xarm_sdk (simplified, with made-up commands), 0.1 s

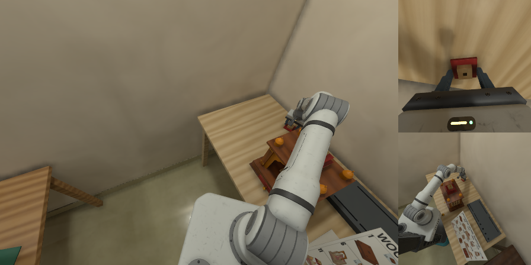R 767 -245 26, 22 -12 -97, 50 87 0, 57. Base. Camera -5 169 819, 57 15 -81, 26 -97 0
arm.set_servo_cartesian([767.0, -244.9, 26.3, 179.8, 14.5, 150.3])
arm.set_gripper_position(444)
base.move(0.0, 0.0, 0.0)

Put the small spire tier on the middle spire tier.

arm.set_servo_cartesian([767.5, -244.7, 26.4, 180.0, 14.2, 150.3])
arm.set_gripper_position(152)
base.move(0.1, 0.0, 0.0)
